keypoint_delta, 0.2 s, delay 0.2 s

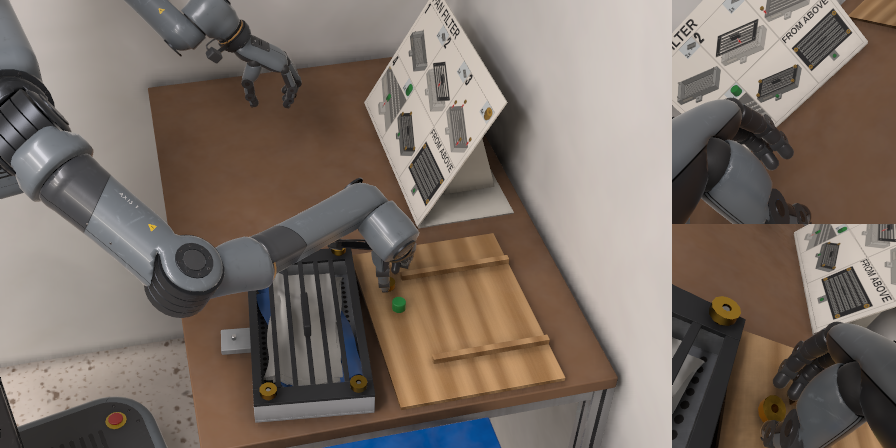R 78 1265 1305, -1 100 0, 20 0 98, 31, tips 17 23 123, 26 71 124, 6 70 124, -13 40 67. L -138 1152 1681, -2 100 1, -99 -2 -11, 46, tips 17 -16 124, 26 -78 125, 6 -78 125, -15 -78 121. Base. Camera 1307, -1 66 75, 100 1 0

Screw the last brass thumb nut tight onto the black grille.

R502515500502500511497500489t500506500i500495500m500492500r500500500 L500500500495500499504500500t500501500i500500500m500499499r500500500 B500500500
